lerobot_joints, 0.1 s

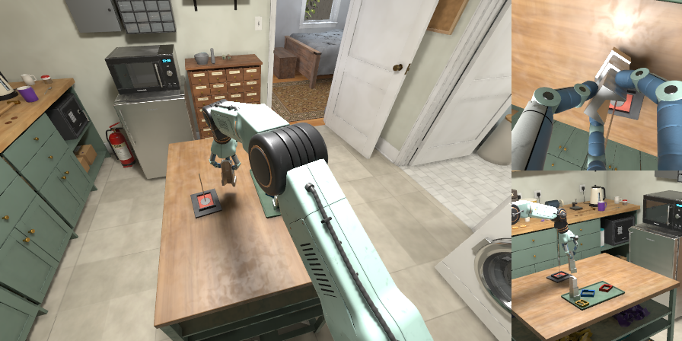R joints -12 49 55 -10 56 -141, 713 124 184, 29 -7 -95, -88 37 -29, 28, tips 0 -7 145, 27 15 146, -25 14 146. Torso joints 318. Base. Head -15 41. Camera 50 188 718, 73 -20 -66, -26 -97 0
{"j1.pos": -12.4, "j2.pos": 49.2, "j3.pos": 55.2, "j4.pos": -9.9, "j5.pos": 55.9, "j6.pos": -141.1, "grip.pos": 20, "thumb_x.pos": 0.0, "thumb_y.pos": -7.0, "thumb_z.pos": 145.2, "index_x.pos": 27.0, "index_y.pos": 15.4, "index_z.pos": 146.0, "middle_x.pos": -24.6, "middle_y.pos": 14.1, "middle_z.pos": 146.2, "t1.pos": 317.7, "forward.pos": 0.0, "left.pos": 0.0, "turn_left.pos": 0.0, "pan.pos": -15.1, "tilt.pos": 41.2}

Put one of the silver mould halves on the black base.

{"j1.pos": -15.2, "j2.pos": 53.6, "j3.pos": 45.4, "j4.pos": -5.9, "j5.pos": 60.4, "j6.pos": -152.5, "grip.pos": 9, "thumb_x.pos": 0.0, "thumb_y.pos": 0.3, "thumb_z.pos": 141.3, "index_x.pos": 11.1, "index_y.pos": 8.4, "index_z.pos": 140.1, "middle_x.pos": -6.8, "middle_y.pos": 7.7, "middle_z.pos": 139.2, "t1.pos": 317.8, "forward.pos": 0.0, "left.pos": -0.1, "turn_left.pos": 0.0, "pan.pos": -15.1, "tilt.pos": 41.2}
